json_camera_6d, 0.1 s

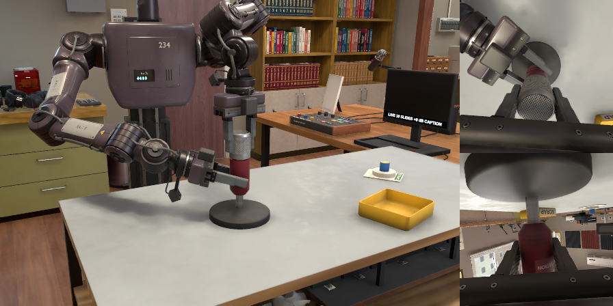R 28 60 983, 97 25 6, 1 -27 96, 46. L 22 -18 963, 0 96 27, 82 -16 55, 48. Base. Camera 1212, 0 -96 -26
{"right": {"position": [0.028, 0.060, 0.983], "rotation": [-0.259, 0.930, 0.260, 0.013, -0.266, 0.964], "gripper": 0.046}, "left": {"position": [0.022, -0.018, 0.963], "rotation": [-0.572, -0.217, 0.791, 0.820, -0.156, 0.550], "gripper": 0.048}, "base": [0.000, 0.000, 0.000]}

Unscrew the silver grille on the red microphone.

{"right": {"position": [0.028, 0.059, 0.984], "rotation": [-0.260, 0.931, 0.256, 0.008, -0.263, 0.965], "gripper": 0.038}, "left": {"position": [0.022, -0.017, 0.963], "rotation": [-0.111, -0.260, 0.959, 0.994, -0.027, 0.107], "gripper": 0.063}, "base": [0.000, 0.000, 0.000]}
